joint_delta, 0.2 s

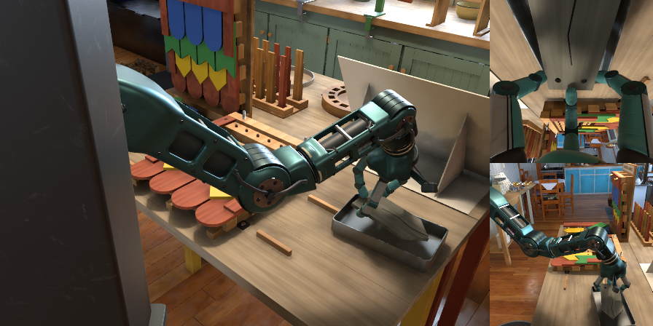R joints 67 41 71 11 -79 -164, 358 -476 77, 26 25 -93, -27 95 18, 51, tips 0 -51 153, 43 25 153, 1 0 145. Torso joints 660. Base. Camera -410 -191 633, 85 -3 -53, -3 -100 1

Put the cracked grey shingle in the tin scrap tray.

R502494460505540491485t500509499i489494499m500500500 B500500500
